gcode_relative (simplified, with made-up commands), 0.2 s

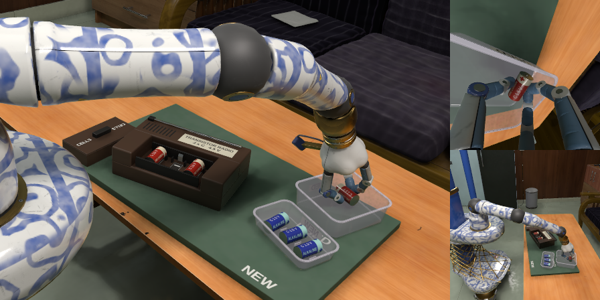R 772 58 493, 42 1 -91, 91 3 42, 15, tips 0 -27 146, 8 7 143, -2 8 145. Base. Camera 29 -635 1164, 45 72 -53, 87 -48 10

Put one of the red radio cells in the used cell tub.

G91 G1 X-0.7 Y0.8 Z-5.9 A0.0 B0.0 C0.0 S11.3
